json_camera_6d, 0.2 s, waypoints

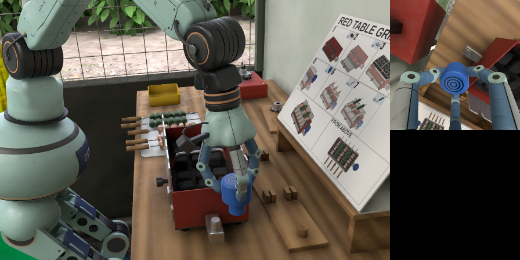R 73 100 658, 17 93 32, -15 -29 94, 46, tips 0 -31 145, 26 16 145, -26 16 146. Base. Camera 507, -5 -91 -42
{"arm": {"position": [0.073, 0.100, 0.658], "rotation": [-0.973, 0.211, -0.094, -0.154, -0.292, 0.944], "gripper": 0.046, "thumb": [0.000, -0.031, 0.145], "index": [0.026, 0.016, 0.145], "middle": [-0.026, 0.016, 0.146]}, "base": [0.000, 0.000, 0.000]}

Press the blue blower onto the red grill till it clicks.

{"arm": {"position": [0.073, 0.099, 0.658], "rotation": [-0.973, 0.211, -0.094, -0.155, -0.292, 0.944], "gripper": 0.031, "thumb": [0.000, 0.006, 0.124], "index": [-0.017, -0.010, 0.110], "middle": [0.018, -0.010, 0.110]}, "base": [0.000, 0.000, 0.000]}
